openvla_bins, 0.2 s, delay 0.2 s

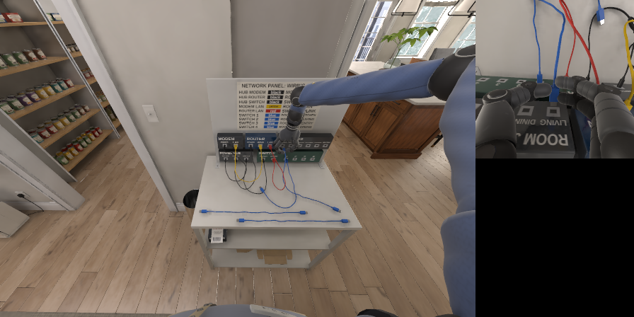R 283 -42 968, -1 68 74, -100 -1 -1, 7, tips 0 -17 158, 15 9 160, -15 16 160. Base. Head 0 42. Camera 816, 0 -74 -67

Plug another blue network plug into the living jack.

128 124 132 128 127 128 0 128 127 128 128 128 128 128 128 128 128 128 128 128 128
